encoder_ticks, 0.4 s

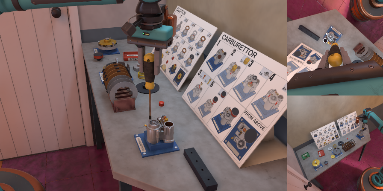R joints 13 5 81 0 93 -66, 693 -142 259, 0 0 -100, -80 60 -1, 33. Camera 527 -830 581, 18 85 -50, 98 -21 0
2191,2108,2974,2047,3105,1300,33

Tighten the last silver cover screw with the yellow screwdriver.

2191,2111,2971,2047,3107,1965,23
